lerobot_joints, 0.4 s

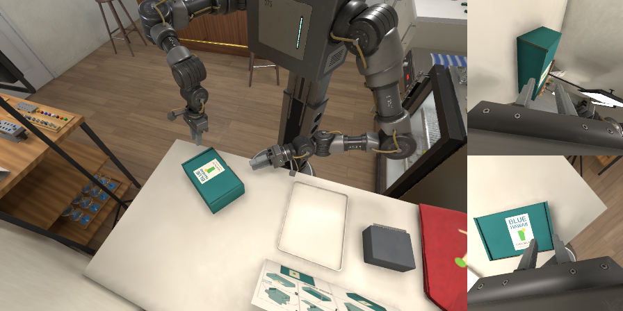R joints 93 6 -110 96 -71 -11 4, 532 -60 196, 21 -2 -98, -9 -100 0, 30. L joints -7 39 -54 117 26 -13 -64, 413 150 111, 85 -47 -25, 27 -1 96, 40. Torso joints 877. Base. Camera 754 509 852, -34 -49 -80, -75 65 -8
{"right_j1.pos": 93.4, "right_j2.pos": 6.2, "right_j3.pos": -109.8, "right_j4.pos": 95.6, "right_j5.pos": -71.3, "right_j6.pos": -10.8, "right_j7.pos": 4.4, "right_grip.pos": 27, "left_j1.pos": -7.2, "left_j2.pos": 38.8, "left_j3.pos": -53.7, "left_j4.pos": 116.8, "left_j5.pos": 26.2, "left_j6.pos": -13.3, "left_j7.pos": -64.2, "left_grip.pos": 36, "t1.pos": 877.3, "forward.pos": 0.0, "left.pos": 0.0, "turn_left.pos": 0.0}

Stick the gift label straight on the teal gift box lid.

{"done": true}
